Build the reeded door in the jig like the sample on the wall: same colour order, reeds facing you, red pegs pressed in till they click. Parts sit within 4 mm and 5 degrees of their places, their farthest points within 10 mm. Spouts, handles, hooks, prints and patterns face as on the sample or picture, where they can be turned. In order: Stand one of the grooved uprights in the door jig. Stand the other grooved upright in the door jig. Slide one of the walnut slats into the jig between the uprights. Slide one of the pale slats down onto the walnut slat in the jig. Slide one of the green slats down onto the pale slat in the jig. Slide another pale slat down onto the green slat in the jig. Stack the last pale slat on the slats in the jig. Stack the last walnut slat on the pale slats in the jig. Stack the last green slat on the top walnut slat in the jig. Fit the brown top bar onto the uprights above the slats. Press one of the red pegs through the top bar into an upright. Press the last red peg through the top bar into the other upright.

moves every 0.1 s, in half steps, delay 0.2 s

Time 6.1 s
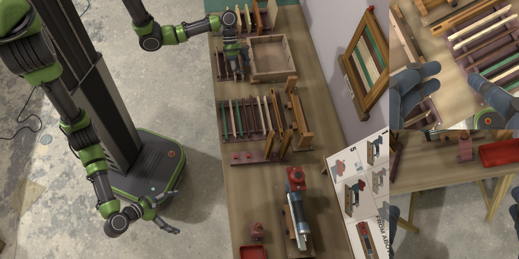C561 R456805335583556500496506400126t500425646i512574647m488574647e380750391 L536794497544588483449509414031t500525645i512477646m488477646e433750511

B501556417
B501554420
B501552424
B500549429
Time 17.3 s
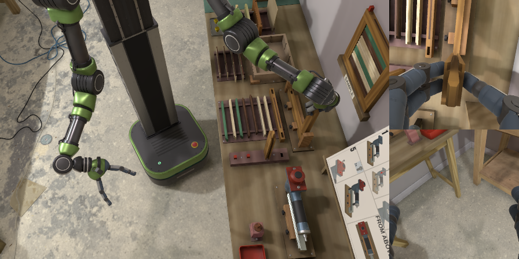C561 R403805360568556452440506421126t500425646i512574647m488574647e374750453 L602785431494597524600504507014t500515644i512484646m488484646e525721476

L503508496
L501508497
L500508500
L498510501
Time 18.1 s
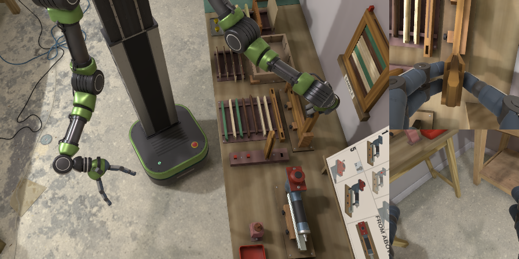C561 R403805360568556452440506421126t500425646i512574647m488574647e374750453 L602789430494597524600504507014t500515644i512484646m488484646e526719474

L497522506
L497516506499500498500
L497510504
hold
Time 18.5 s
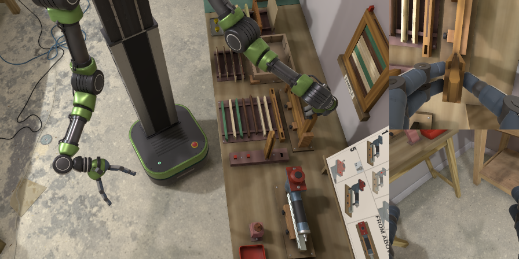C561 R403805360568556452440506421126t500425646i512574647m488574647e374750453 L602792430494597523600504508014t500516645i512485645m488484646e527719475

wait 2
Lt500485495i500513495m500514495
Lt500495498i500505498m500505498
Lt500501500i500499500m500499500
Lt500502500i500498500m500498500
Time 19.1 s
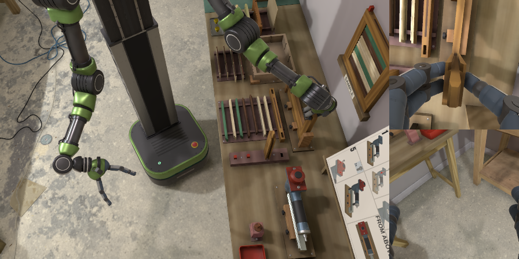C561 R403805360568556452440506421126t500425646i512574647m488574647e374750453 L602794430495597523600504508014t500516645i512485645m488485646e526719475

Lt500503500i500497500m500497500
Lt500504500i500496500m500496500
Lt500505500i500495500m500495500
Li500496501
Lt500503500i500497501m500497501
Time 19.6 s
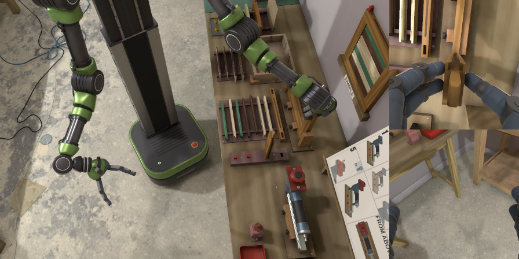C561 R403805360568556452440506421126t500425646i512574647m488574647e374750453 L602794430495597523600504508022t500520645i512481646m488481646e526719475

hold
L497496502
L497484499
L500468496
L501440493
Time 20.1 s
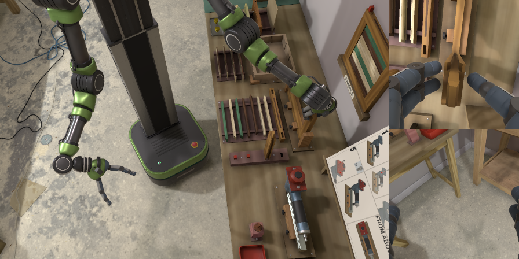C561 R403805360568556452440506421126t500425646i512574647m488574647e374750453 L602794430495597523600504508030t500524645i512477647m488477647e526719475

L501416490
L496406489497500499500
L487412489496500500500
L465442490488500500500
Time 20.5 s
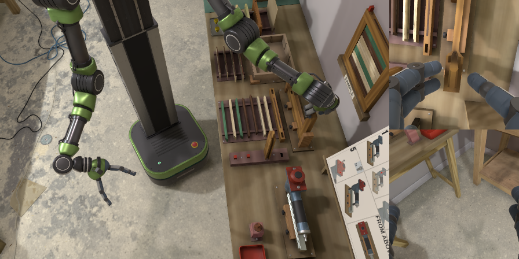C561 R403805360568556452440506421126t500425646i512574647m488574647e374750453 L602786429495597523600503508030t500525645i512477647m488477647e526720475

L440474487478500498500
L409508484467500498500
L386522481459500496500
L369528479451500495500
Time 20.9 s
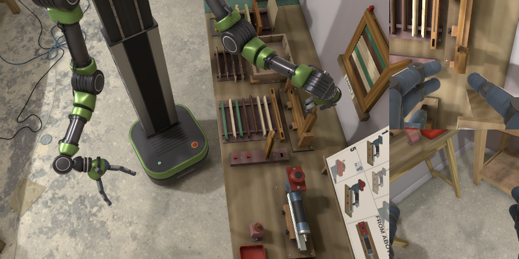C561 R403805360568556452440506421126t500425646i512574647m488574647e374750453 L598775426496598518600503508030t500525645i512477647m488477647e522724477

L361526476449502494500
L364520477450502496500
L371516478450500496500
L394524479460500497500
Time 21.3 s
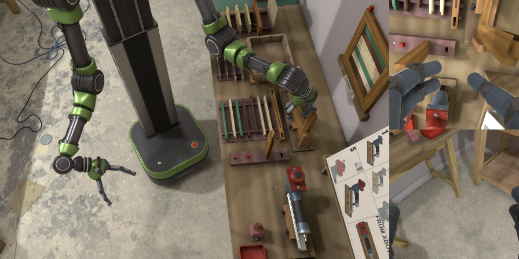C561 R403805360568556452440506421126t500425646i512574647m488574647e374750453 L579779422499600492600501507030t500525645i512477647m488477647e506739489

L421538477467500498500
L453544478
L477542483
L492528490496500500500
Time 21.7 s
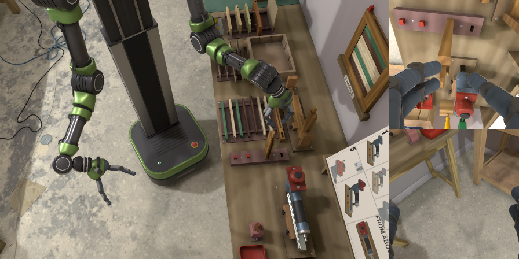C561 R402805360568556452440506421126t500425646i512574647m488574647e374750453 L560783417502595468600500506030t500525645i512477647m488477647e491747502

hold
L500504500
hold
hold
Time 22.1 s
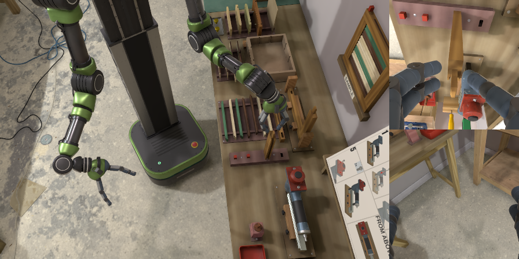C561 R403805360568556453440506421126t500425646i512574647m488574647e374750453 L557789414502593464600500506030t500525645i512477647m488477647e489748503

hold
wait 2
L503498501
hold
hold
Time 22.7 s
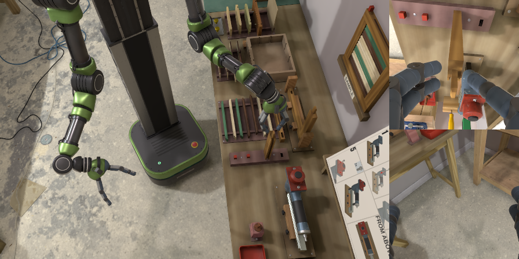C561 R402805360568556452440506421126t500425646i512574647m488574647e374750453 L557789414502593464600500506030t500525645i512477647m488477647e489748503

hold
L500512500
L502526495
L500542488
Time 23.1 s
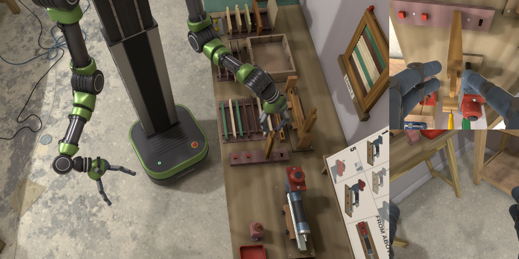C561 R402805360568556452440506421126t500425646i512574647m488574647e374750453 L558789414502593464600500506030t500525645i512477647m488477647e490748503

L502548483
L500546484501500502500
L499538487
L499524494
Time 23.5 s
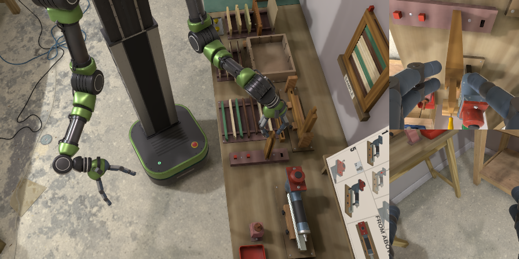C561 R402805360568556452440506421126t500425646i512574647m488574647e374750453 L558795411502593464600500506030t500525645i512477647m488477647e490748502

hold
hold
hold
Lt500496500i500504500m500505500
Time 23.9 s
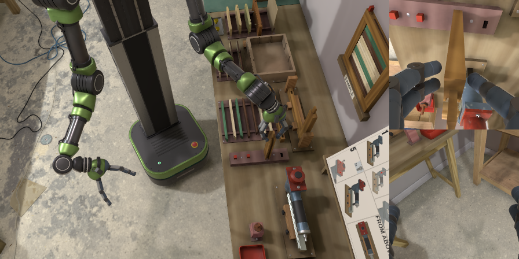C561 R402805360568556452440506421126t500425646i512574647m488574647e374750453 L558800410502593465600501506030t500525645i512477647m488477647e491747500

Li500505500
Lt500496500i500505500m500506500
Lt500496500i500505500m500506500
Lt500496500i500505500m500506500
Lt500496500i500505500m500506500
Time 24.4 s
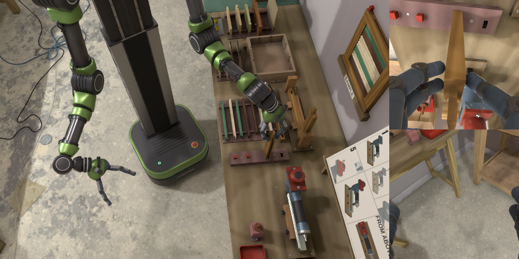C561 R402805360568556452440506421126t500425646i512574647m488574647e374750453 L558800410502593465600501506022t500521645i512482647m488482647e491747501

Lt500501500i500505500m500501499
Lt500492497i500506498m500507497
Lt500483493i500512495m500513495
Lt500476488i500516492m500518492
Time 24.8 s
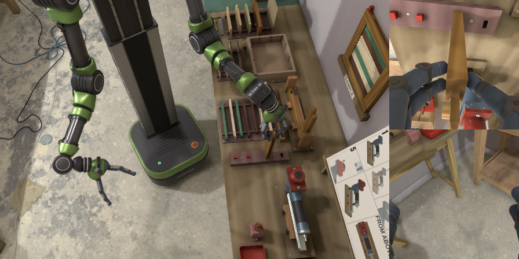C561 R402805360568556452440506421126t500425646i512574647m488574647e374750453 L558799410502593464600501506017t500520646i512485647m488485647e491747501

L501496502t500477489
L501486502i500517493
L501474502
L499458503
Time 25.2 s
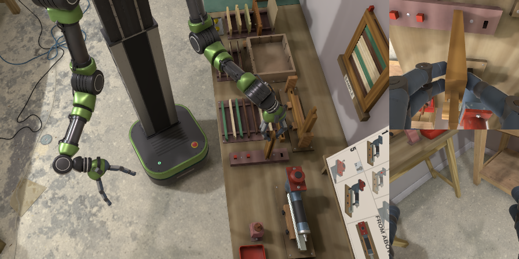C561 R402805360568556452440506421126t500425646i512574647m488574647e374750453 L558800410501593465600501506014t500517644i512486646m488486646e491747500

L500446504
L507438517
L515440535
L530456566
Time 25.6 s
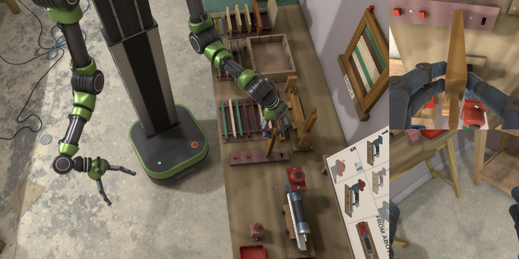C561 R402805360568556452440506421126t500425646i512574647m488574647e374750453 L558793410502593464600501506014t500517644i512486646m488486646e491747500

L543474593
L552490615
L558496621499498503500
L558498626
